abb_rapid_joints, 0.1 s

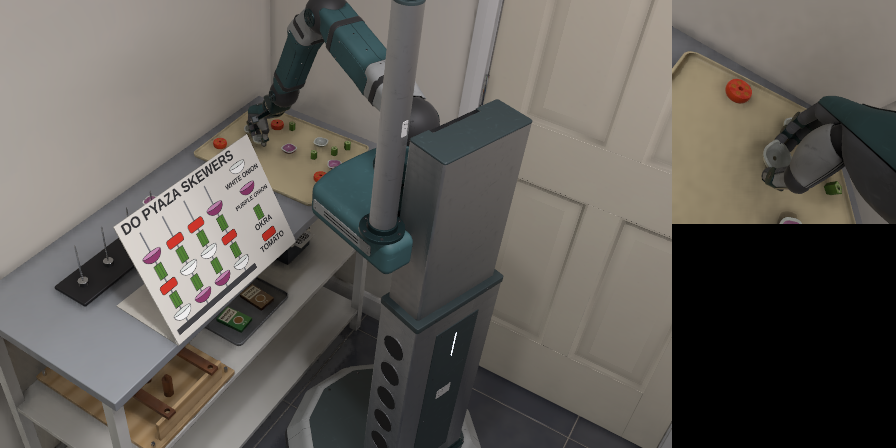R joints 6 67 88 -12 0, 683 -50 37, 0 0 -100, 99 -11 0, 33, tips 15 22 124, 21 69 125, 4 70 125. Torso joints 767. Base. Camera -851 987 1345, 56 -50 -66, -63 -78 5
MoveAbsJ [6.0,66.7,88.0,-11.7,0.2], vmax, fine, tool0;
g_MoveTo 33.0;
Set_thumb [14.8,21.7,124.1];
Set_index [21.1,69.2,125.2];
Set_middle [4.4,70.2,124.9];
Set_torso [766.9];
Set_base [0.0,0.0,0.0];

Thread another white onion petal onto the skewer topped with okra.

MoveAbsJ [4.7,61.5,92.1,-10.5,-0.1], vmax, fine, tool0;
g_MoveTo 18.0;
Set_thumb [15.9,30.4,122.6];
Set_index [20.5,62.1,124.2];
Set_middle [4.4,67.9,124.3];
Set_base [0.1,0.0,0.0];
